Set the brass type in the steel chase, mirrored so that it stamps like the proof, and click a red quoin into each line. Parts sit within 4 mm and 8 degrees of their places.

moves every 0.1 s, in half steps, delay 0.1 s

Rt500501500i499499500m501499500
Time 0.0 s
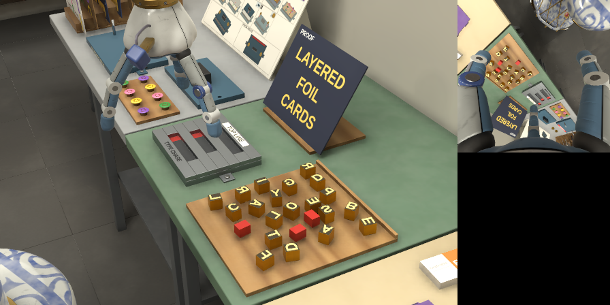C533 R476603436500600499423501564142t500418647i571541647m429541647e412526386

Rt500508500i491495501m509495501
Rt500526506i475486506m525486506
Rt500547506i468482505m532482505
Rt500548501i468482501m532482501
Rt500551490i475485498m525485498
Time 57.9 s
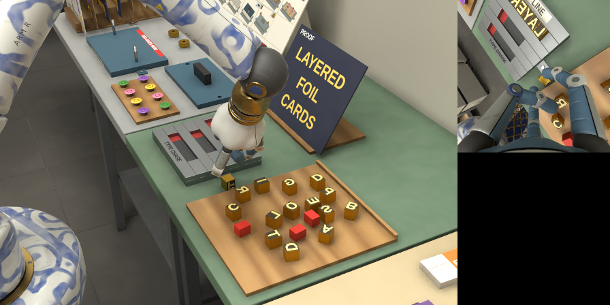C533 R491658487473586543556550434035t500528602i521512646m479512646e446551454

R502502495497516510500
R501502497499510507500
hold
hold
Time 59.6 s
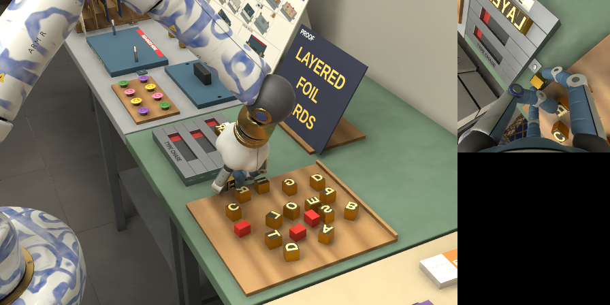C533 R492667486471585545546553429035t500528602i521512646m479512646e452557456

hold
Ri494497501m506496501
hold
Ri493496500m507496500
hold
Ri496498499m504498499
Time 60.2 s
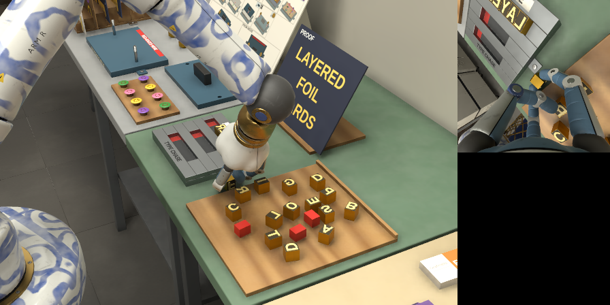C533 R492667486471585545546553429028t500528602i516509647m484509648e452557456

Ri494497498m505498498
Ri492497497m507497497
Ri490496496m509497496
Ri489497495m510498495
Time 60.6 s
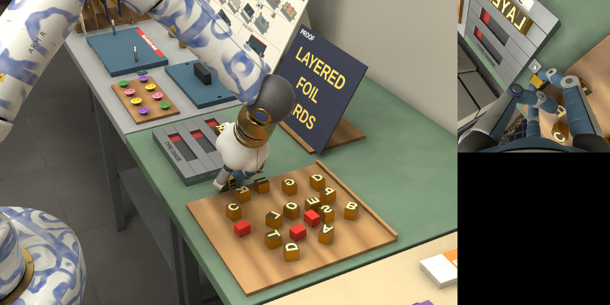C533 R492667486471585545546553429026t500528602i515508647m485508647e452557456

Ri488497495m512498495
Ri488498495m513499495
hold
R500496500
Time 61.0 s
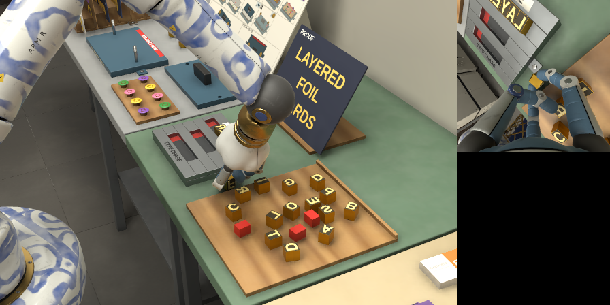C533 R492667486471585545546553429024t500528602i514507647m485507647e452557456

R500482500
R499466498
R499456498
R500452500
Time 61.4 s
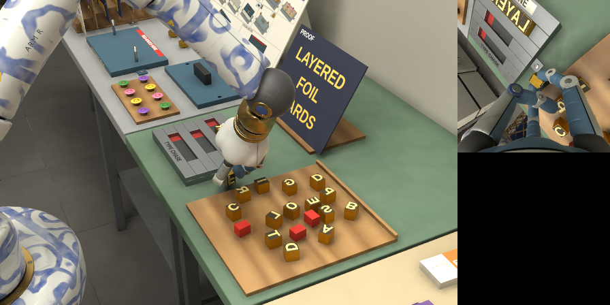C533 R492663486471585545546553429024t500528602i514507647m485508647e450554455

R499460498498498496500
R497472497500496494500
R494486496499492487500
R493494494497488482500
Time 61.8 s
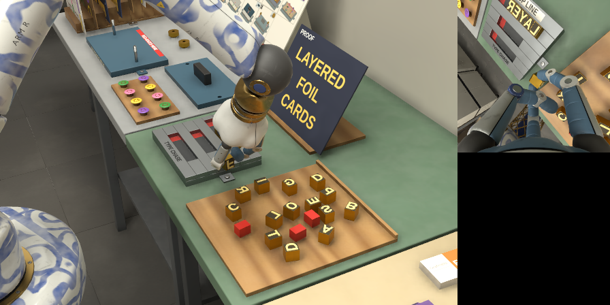C533 R491655486473586544548552429024t500528602i514507647m485508647e446549452

R491498493497486476500
R488500492494482470500e457474496
R484500487492480464500e448470493
R482500488488478460500e444466484
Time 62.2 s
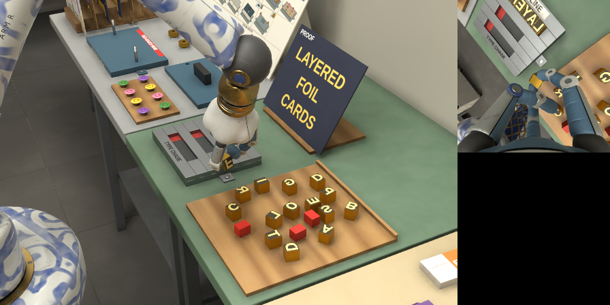C533 R490655484486591538567537435024t500528602i514507647m485508647e436543450

R483502485484476455500e442466478
R482504483483476453500e442470478
R480508482480476450500
R480510482475476450500
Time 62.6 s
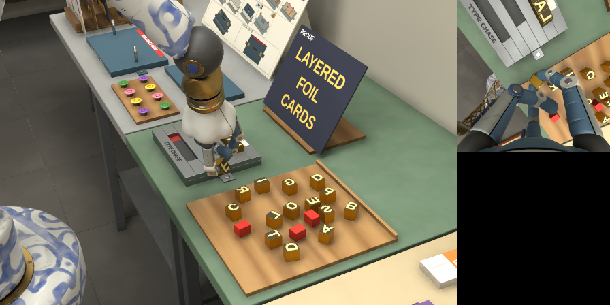C533 R487655481508595529583509445024t500528602i514507647m485508647e426537446

R480512482473478449500
R482514483471480449500
R482514483469484450500
R485516484470486452500
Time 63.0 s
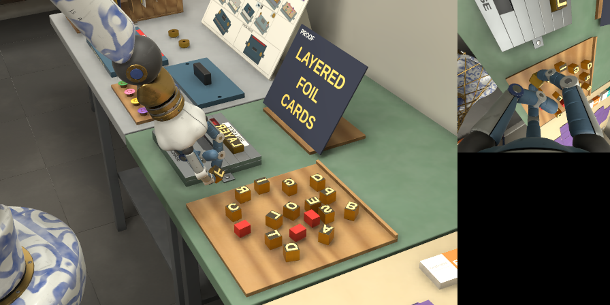C533 R484657477540590515587468462024t500528602i514507647m485508647e413536448

R488514486470488454500
R490512485472492457500
R490512487474496463500
R491512489478498466500
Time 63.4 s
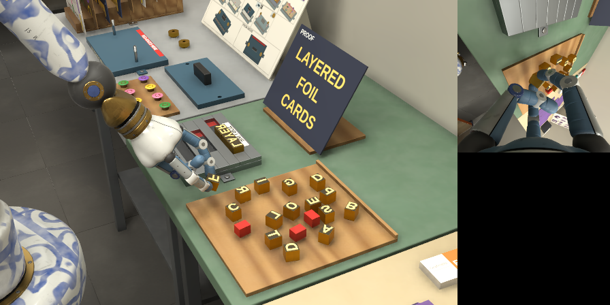C533 R482660473567574502573434481024t500528602i514507647m485507647e390549465

R494510490482498473500
R494508491485498478500
R498506494490500485500
R498502496494500491500
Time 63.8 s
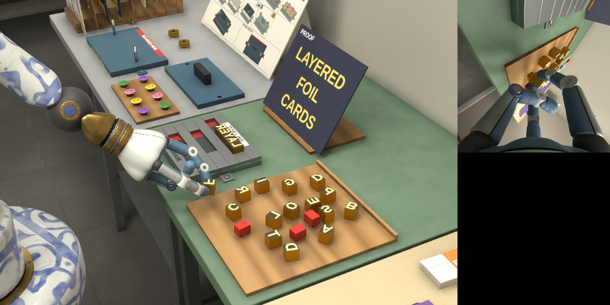C533 R480661471581558494558419493024t500528602i515507647m486507647e368572475

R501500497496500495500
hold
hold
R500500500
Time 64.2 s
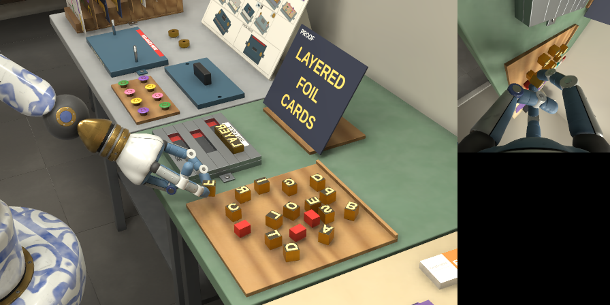C533 R480661471584554492554416496024t500528602i515507647m486507647e362579475

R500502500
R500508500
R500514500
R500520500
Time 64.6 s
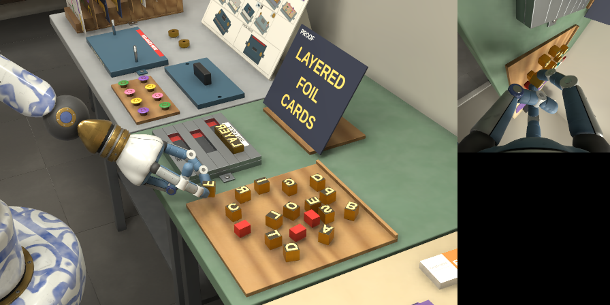C533 R480662471584554492554416496024t500528602i515507647m486507647e362580476

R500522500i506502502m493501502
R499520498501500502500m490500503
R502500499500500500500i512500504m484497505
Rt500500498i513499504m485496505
